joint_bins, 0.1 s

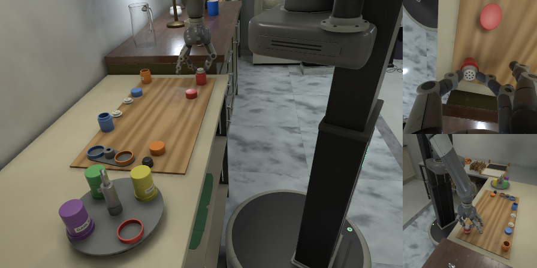R joints 39 51 29 111 -57 35 -21, 536 -129 88, 0 0 -100, 81 58 0, 26, tips 0 -26 176, 30 94 176, 0 23 177, -30 98 176. Torso joints 910. Base. Camera -182 800 533, 52 -64 -56, -81 -58 -8

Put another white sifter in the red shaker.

128 128 128 128 128 128 128 56 128 126 128 128 129 127 128 130 128 128 129 127 128 128 128 128
